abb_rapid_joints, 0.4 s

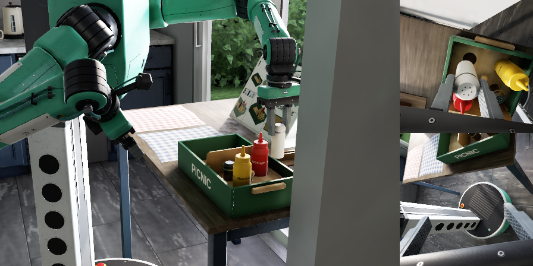R joints -47 44 71 125 124 -110 -24, 219 -466 292, 10 74 -66, 62 -57 -55, 110. L joints 98 -3 -108 79 100 -71 23, 557 -153 207, 3 -5 -100, -84 -54 0, 35. Torso joints 703. Base. Camera 477 -1405 630, -10 94 -33, 99 11 1
T_ROB_R: MoveAbsJ [-47.1,43.7,71.1,125.3,124.0,-109.5,-24.3], vmax, fine, tool0;
T_ROB_R: g_MoveTo 110.0;
T_ROB_L: MoveAbsJ [98.4,-3.4,-107.6,79.4,100.4,-70.9,23.1], vmax, fine, tool0;
T_ROB_L: g_MoveTo 35.1;
Set_torso [702.5];
Set_base [0.0,0.0,0.0];

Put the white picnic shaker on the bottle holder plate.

T_ROB_L: MoveAbsJ [98.0,-3.6,-107.4,80.1,100.0,-70.9,21.0], vmax, fine, tool0;
T_ROB_L: g_MoveTo 0.0;
